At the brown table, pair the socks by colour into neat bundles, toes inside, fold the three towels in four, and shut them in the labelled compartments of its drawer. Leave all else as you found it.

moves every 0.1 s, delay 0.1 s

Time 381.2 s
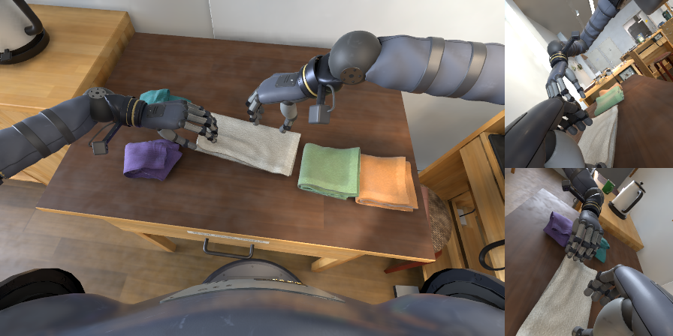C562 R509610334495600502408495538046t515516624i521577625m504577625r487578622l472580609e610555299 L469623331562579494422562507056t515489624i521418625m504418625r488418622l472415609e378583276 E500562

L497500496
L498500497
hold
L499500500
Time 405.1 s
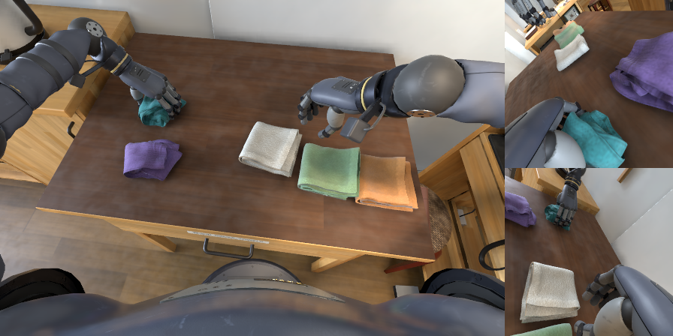C562 R532603328495600507436491577030t515524625i521569625m504569625r488570622l473572609e626548280 L435634364500600500403500526063t515493625i521416626m504415625r488413621l473414609e394575299 E500562

Lt500497500
hold
Li500502500m500501500r500505500l500505500
Lt500485498i500509499m500504499r500505500
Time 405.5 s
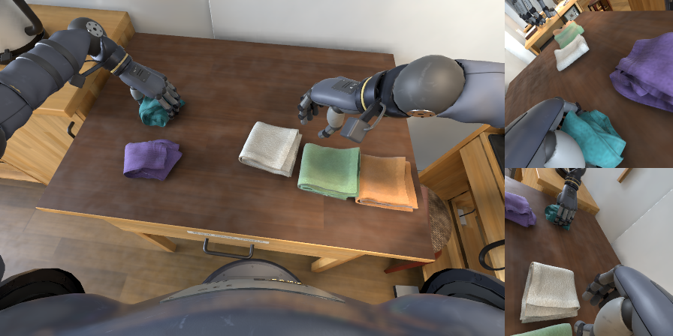C562 R532603328495600507436491577030t515524625i521569625m504569625r488570622l473572609e626548280 L435634364500600500403500526058t515490625i521417626m504417625r488418622l472416609e394575299 E500562

Lt501474496i500515498m500507499l500504500
L500500500t501477496i500514498m500508499r500505500l500504500
Lt500490498i500508499m500508500r500508500l500508500
Lt500501500i500504500m500507500r500510500l500510500
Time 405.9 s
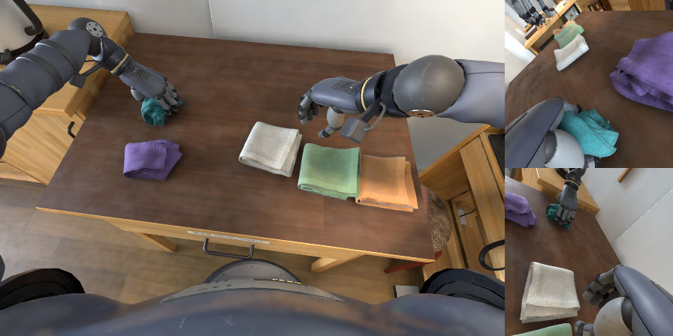C562 R532603328495600507436491577030t515524625i521569625m504569625r488570622l473572609e626548280 L435634364500600500403500526025t516468622i521431624m504425624r488424622l472422609e394575299 E500562

L500498500t499505502i500501501r500508500l500508500
Lt499505502r500506500l500505500
L500499500l501503500
L500499500t499502501m500501501r500503500l501503500
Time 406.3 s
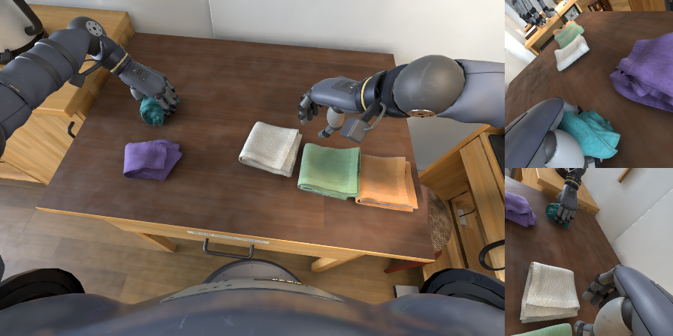C562 R532603328495600507436491577030t515524625i521569625m504569625r488570622l473572609e626548280 L435634364500600500403500526028t516474624i520432625m504430624r488433622l472432609e394574299 E500562

Lr500503500
Ll500502500
Lm500501500r500503500l500502500
hold
Lm500501500
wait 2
Li501501501
hold
Lm500501500l500501500
